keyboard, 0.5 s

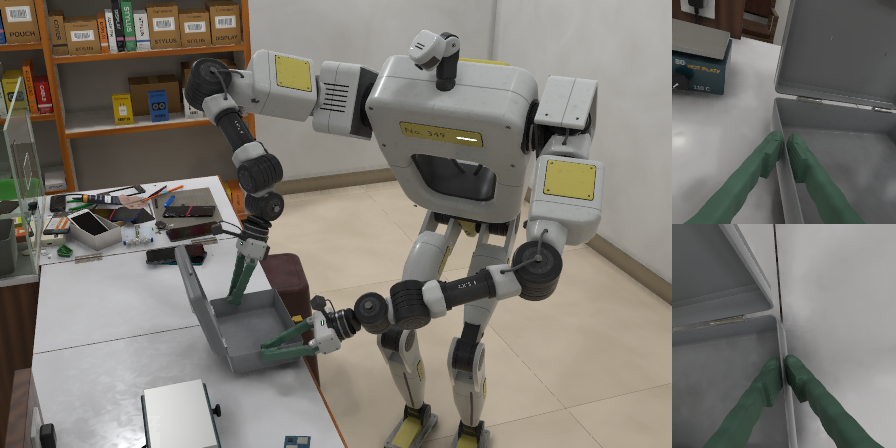R -258 937 1534, -32 89 -32, -37 19 91, 2. L -155 933 1308, -93 37 -4, -9 -12 99, 3. Camera 988, 0 43 90, 100 1 0

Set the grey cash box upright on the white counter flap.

R> r13 x2 L> r12 x3
